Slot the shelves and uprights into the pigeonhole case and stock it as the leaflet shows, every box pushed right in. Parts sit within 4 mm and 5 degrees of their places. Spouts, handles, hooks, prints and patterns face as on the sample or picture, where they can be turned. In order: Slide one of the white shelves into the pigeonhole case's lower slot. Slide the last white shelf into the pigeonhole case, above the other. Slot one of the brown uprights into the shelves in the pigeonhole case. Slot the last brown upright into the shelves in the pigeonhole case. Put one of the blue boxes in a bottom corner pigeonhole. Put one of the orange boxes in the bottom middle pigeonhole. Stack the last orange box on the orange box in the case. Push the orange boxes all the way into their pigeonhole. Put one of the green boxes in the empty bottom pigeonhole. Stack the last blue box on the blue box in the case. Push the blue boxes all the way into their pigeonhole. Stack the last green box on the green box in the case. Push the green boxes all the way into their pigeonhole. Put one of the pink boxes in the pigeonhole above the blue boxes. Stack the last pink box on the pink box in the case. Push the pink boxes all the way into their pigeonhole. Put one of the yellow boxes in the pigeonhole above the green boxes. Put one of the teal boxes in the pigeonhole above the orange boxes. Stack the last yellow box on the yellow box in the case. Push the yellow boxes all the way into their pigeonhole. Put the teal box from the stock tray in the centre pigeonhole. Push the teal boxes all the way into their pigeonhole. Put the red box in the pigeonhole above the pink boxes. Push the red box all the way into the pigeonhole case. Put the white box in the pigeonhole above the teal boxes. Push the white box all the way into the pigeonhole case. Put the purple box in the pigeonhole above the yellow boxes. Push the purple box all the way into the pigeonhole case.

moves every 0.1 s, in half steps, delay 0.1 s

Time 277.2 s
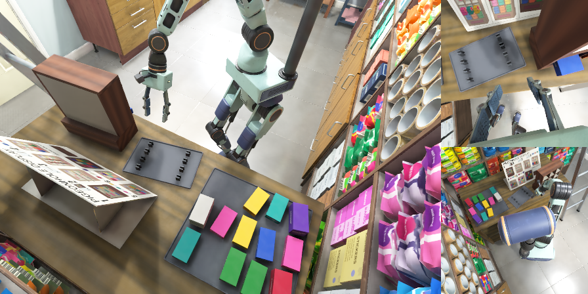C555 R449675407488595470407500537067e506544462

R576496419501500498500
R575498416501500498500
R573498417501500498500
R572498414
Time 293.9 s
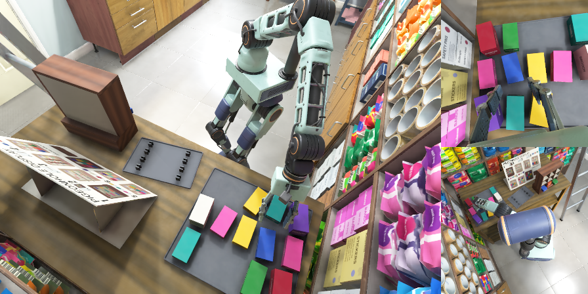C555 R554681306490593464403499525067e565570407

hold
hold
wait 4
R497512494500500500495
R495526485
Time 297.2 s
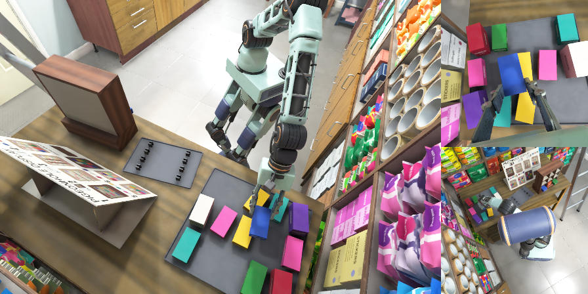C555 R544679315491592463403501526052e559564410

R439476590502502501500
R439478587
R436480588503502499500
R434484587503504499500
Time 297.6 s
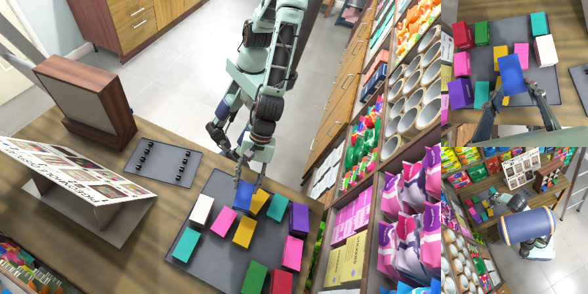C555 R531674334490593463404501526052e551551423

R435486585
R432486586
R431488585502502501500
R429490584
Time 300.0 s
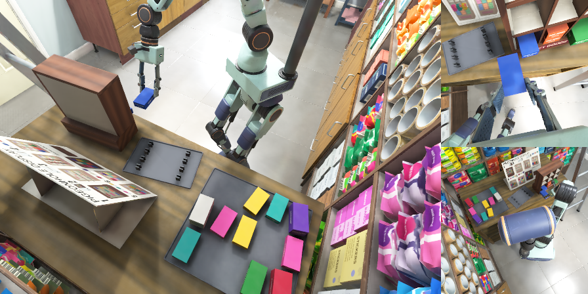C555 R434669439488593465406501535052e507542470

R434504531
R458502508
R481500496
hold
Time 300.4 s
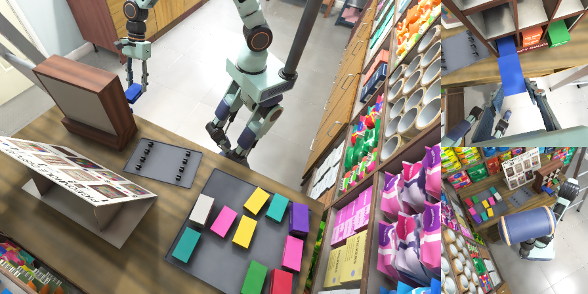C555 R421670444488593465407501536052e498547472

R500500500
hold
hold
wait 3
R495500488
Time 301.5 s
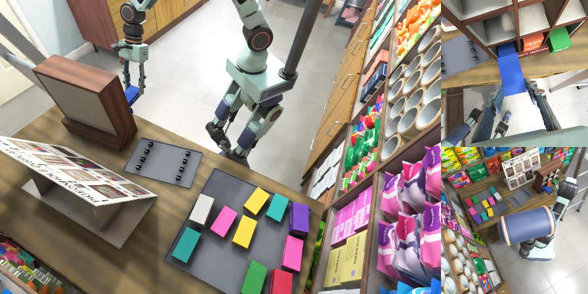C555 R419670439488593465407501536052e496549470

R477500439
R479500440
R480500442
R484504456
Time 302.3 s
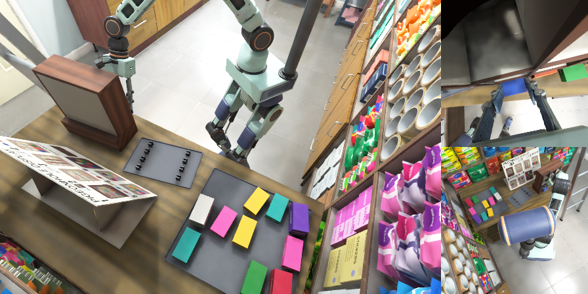C555 R412672419489593466406501535052e490555460

hold
R500502500
hold
R500502500500500500510
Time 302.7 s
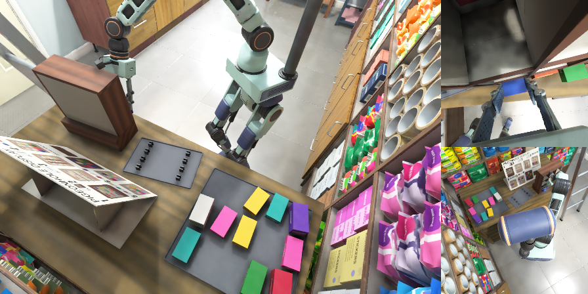C555 R411673419488593465406501535052e490555460

hold
hold
hold
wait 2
R503508511
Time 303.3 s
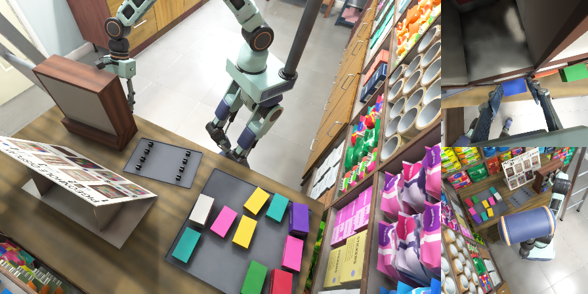C555 R412673419488593465406501535062e489555460

R508516526
R514526540500502500500
R516528544
R511520534
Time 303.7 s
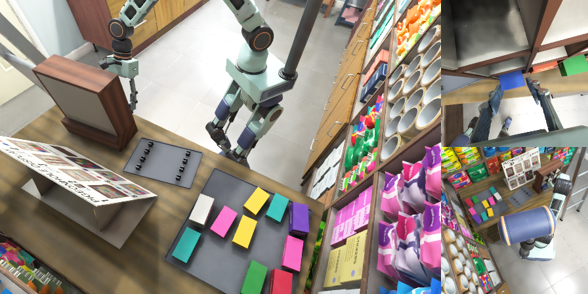C555 R413676424488593465406501535062e489555463

R504510516
Re501500494
hold
hold
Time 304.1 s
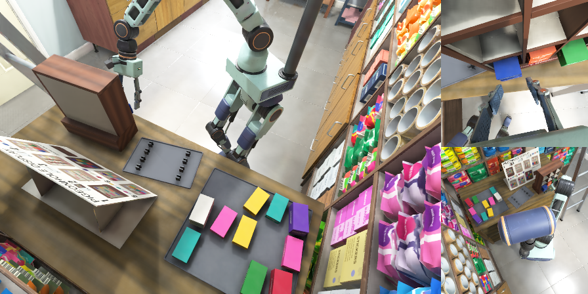C555 R415679429488593465407501536062e489555465

R499500502500502500468
hold
R500500500500500500500
hold
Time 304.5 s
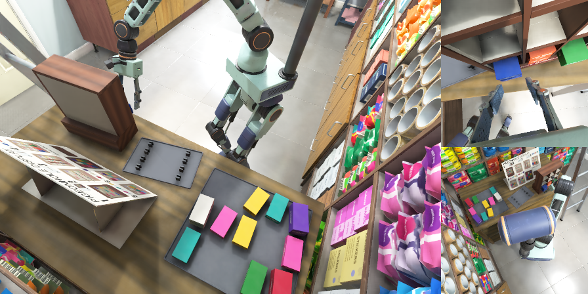C555 R415679429487593465407501536056e489555464

hold
hold
R501500498
R497500489
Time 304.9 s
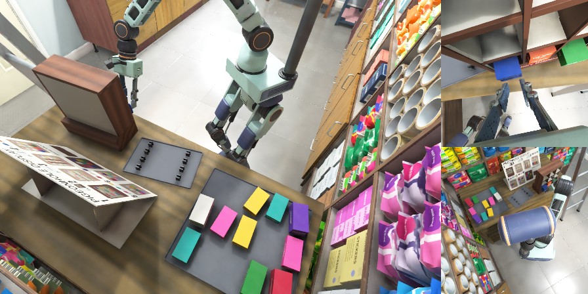C555 R415679429488593465407501536030e489555464

R492500477
R487500470
R488500465
R492502474
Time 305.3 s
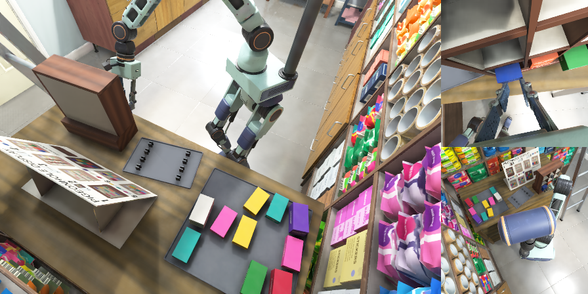C555 R413679425488593465407501536030e488556462

R495500485
R499500495
hold
hold
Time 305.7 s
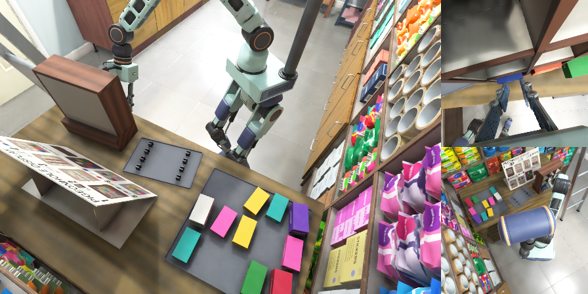C555 R412679421488593465407501536030e487557460

hold
R508500514500500500537
R522498526503500499500
R554490515506498497500
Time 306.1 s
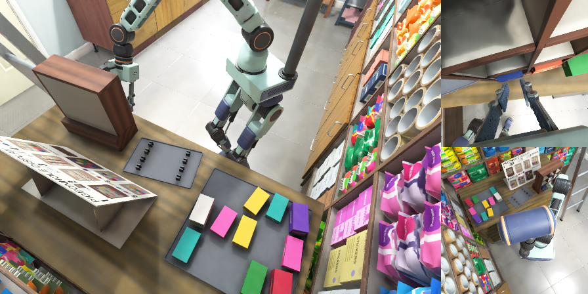C555 R413679423488593466407501536035e488557461

R585484489510498494500
R600482463512498495500
R599482448510500494500
R593484438510500494500
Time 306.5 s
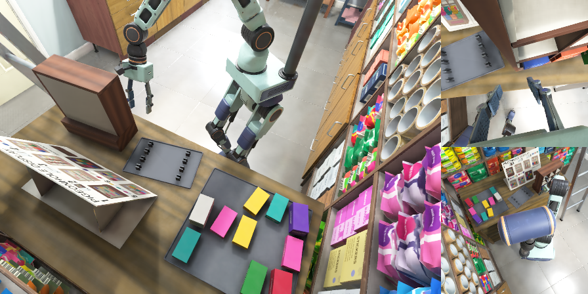C555 R431676419490595472406501535067e498549458

R591486434508498493500
R589488429507498495500
R587490428507500495500
R585492424505500496500
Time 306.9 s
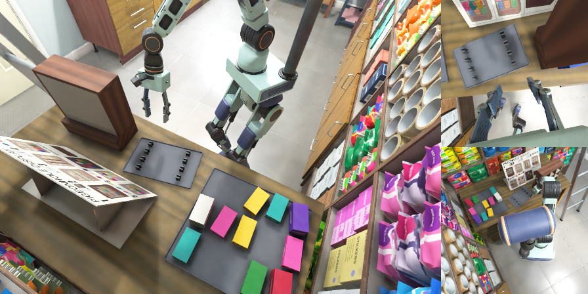C555 R450673404494597478406502535067e510544452

R583494423502498497500e544496468
R581494422502498497500e542498467
R580494421502500497500
R579496418
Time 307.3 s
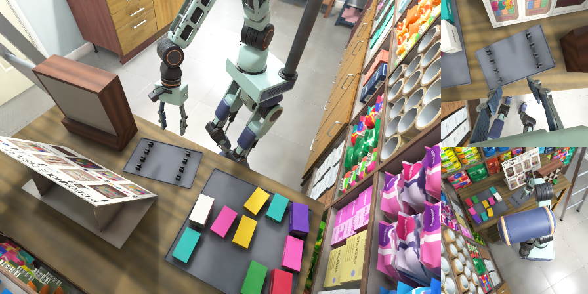C555 R468671387496598480406503535067e520543445

R579496418
R578498416
R575498416497500501500
R575500414495502501500
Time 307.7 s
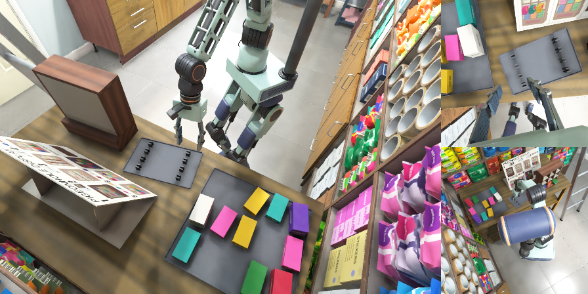C555 R485671369496598481406503535067e527544438

R574502415495502501500
R574504415495502501500
R572504414494502503500
R571504412492500502500
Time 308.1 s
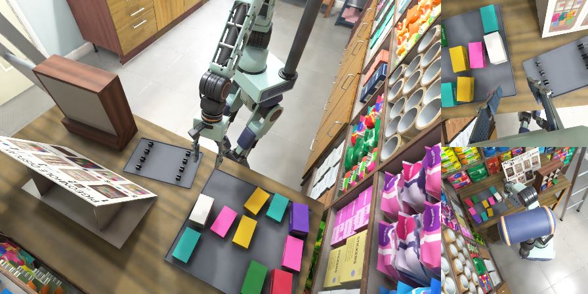C555 R501671351494597478407502536067e534547430

R570504411489500503500e542526459
R568508410489502503500
R570508411488502505500
R567510411488502505500
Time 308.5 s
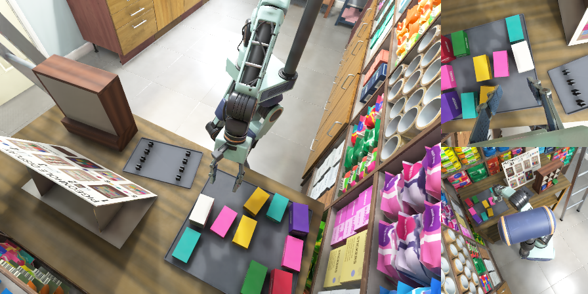C555 R516673331491595472407502537067e544553421

R565510410487504506500
R563514410487504506500
R563516407484502507500
R561518406482502508500
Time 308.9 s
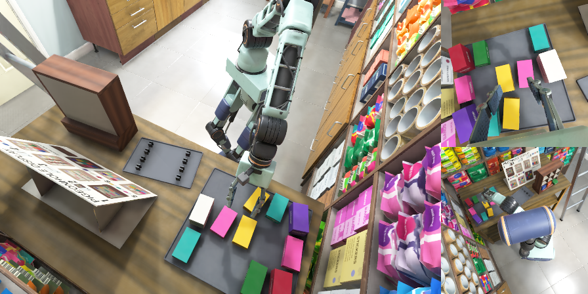C555 R530675311486592464408501539067e554562411

R558520407482504508500
R554522406482504508500
R548526412483504509500
R532524433486502508500
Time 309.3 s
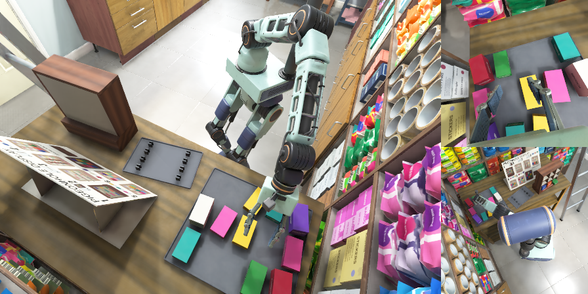C555 R542680291479586453409500542067e566577403

R516520456488500505500
R502510480492500502500
hold
hold
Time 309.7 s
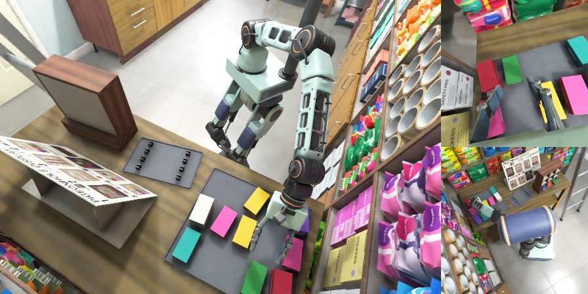C555 R545684283476582448409500542067e571588398

hold
hold
R500500500
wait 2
R493502492
R485504482
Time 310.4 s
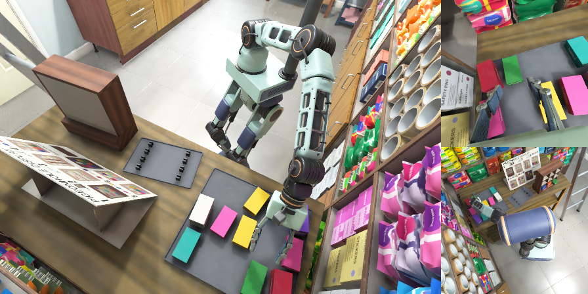C555 R545684283476582448409500542067e571587399

R482510476
R483514474
R486522476
R490526478
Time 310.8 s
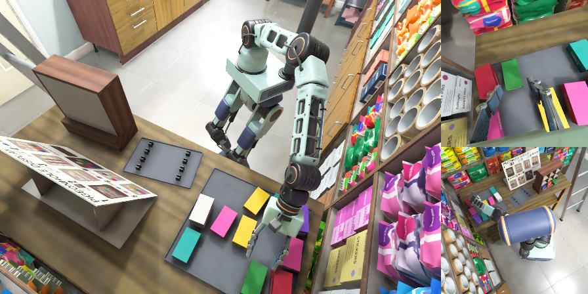C555 R542686279476582448409500542067e568593395

R494526483
R495522485
R501512489
R509504492
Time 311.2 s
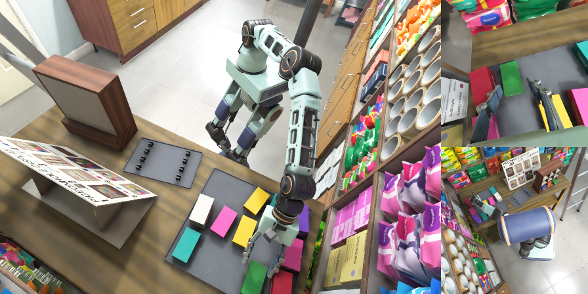C555 R540691275476582448409500542067e565600392

R516500493500500500500
R517502494
hold
hold
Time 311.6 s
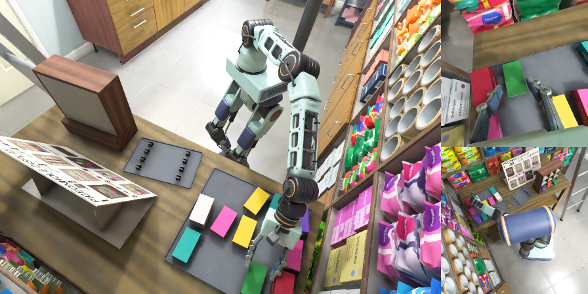C555 R542691273476582448410500543067e565603392

hold
hold
hold
hold
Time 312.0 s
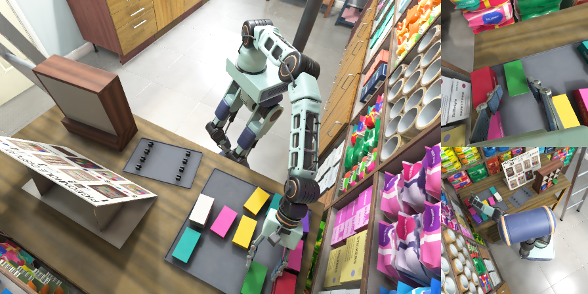C555 R543691273476582448410500543067e565603392

hold
R496500502500500500497
R494502503
R491502504
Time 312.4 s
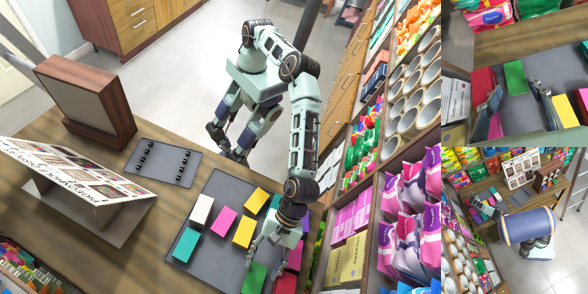C555 R542691273476582448409500543064e565603392

R491506504
R494520503
R497534501
R500528500
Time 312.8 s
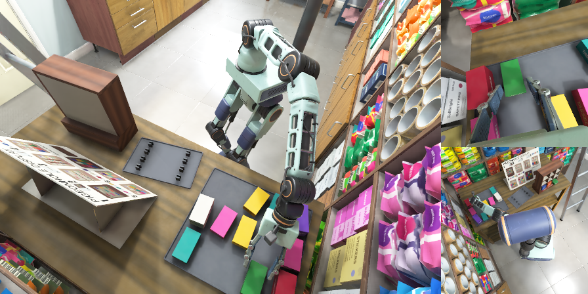C555 R541695274476582448409500543064e565603392

R500514500
hold
hold
R500500500500500500486
hold
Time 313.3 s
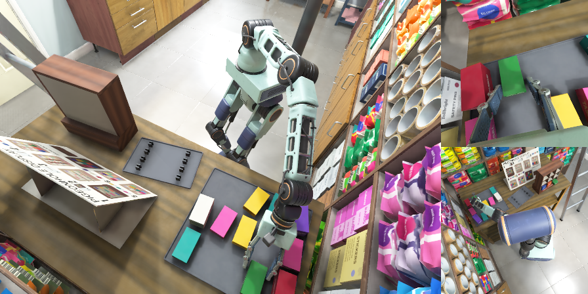C555 R541697274476582448410500543064e565605391

hold
hold
hold
hold
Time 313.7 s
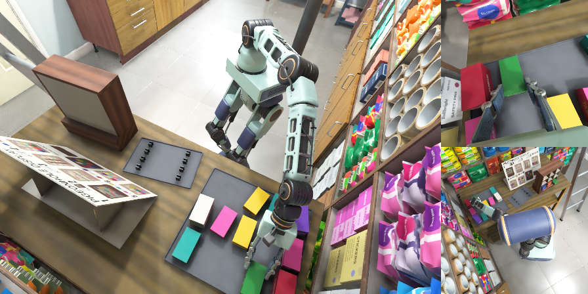C555 R541697274476582448409500543052e565605391

R500482500
R498462503
R493438521503496495500
R487428543508492486500
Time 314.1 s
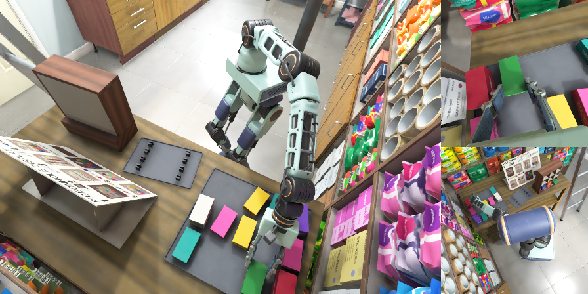C555 R541692275476582448409500542052e565602392

R476432569511488481500e450384536
R470452593511486481500e436384547
R466466603511486481500e425396551
R464472604513488482500e416412554
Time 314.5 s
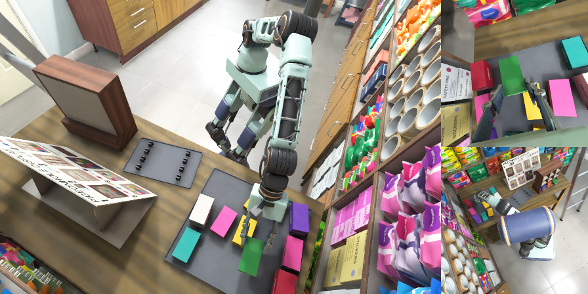C555 R536680291492588452407510534052e555579400

R459476603513488482500e415426555
R457480604512488484500
R454484605511490485500
R452486604509490484500
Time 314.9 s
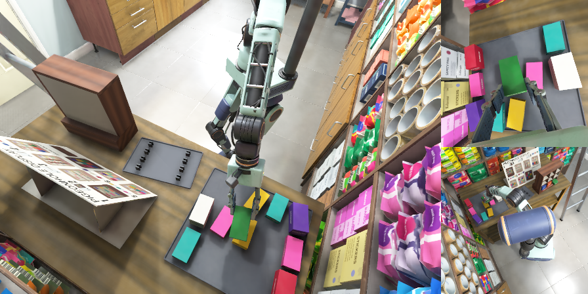C555 R527674313507591459406520528052e538562412

R450488603508490486500
R449488602509490489500
R449490602509492489500
R445492600509494489500
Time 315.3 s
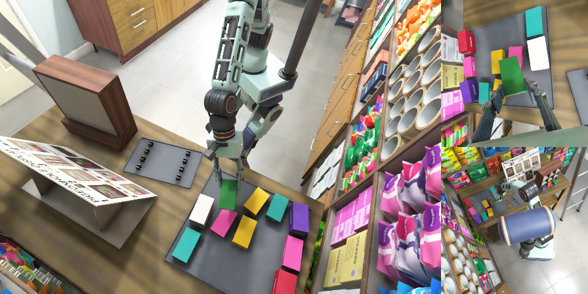C555 R517671335518592464406527522052e525553426

R442492601508494491500
R441494600507494492500
R439494599504494493500
R438494596503496495500
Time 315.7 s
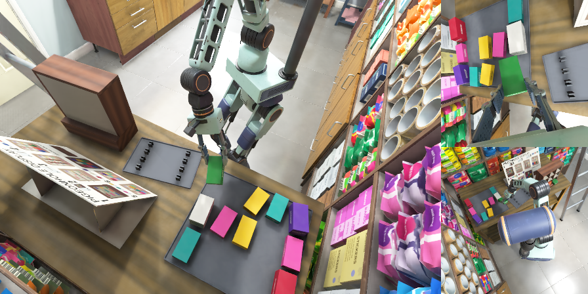C555 R505669357525592469407532519052e517548438

R436496595505496496500
R436496595
R433498593504498498500
R432496590e489494531
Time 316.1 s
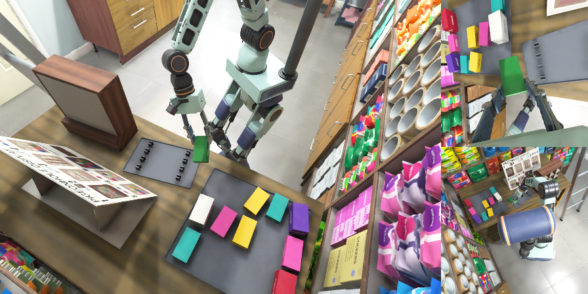C555 R492668377529591471408535518052e512545448

R429498591
R431498588499498502500
R424498588500500504500
R424498585500502504500
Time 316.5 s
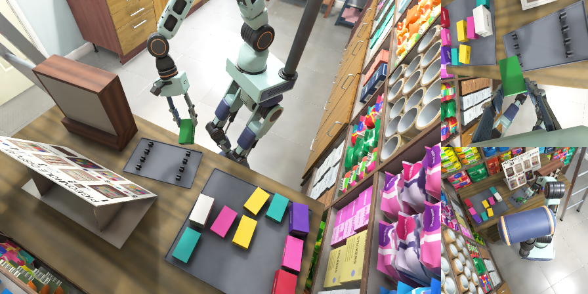C555 R477667397529591470408535517052e509544456

R423498583500502504500
R422500580497502505500
R419500581496504507500
R418502580496504507500
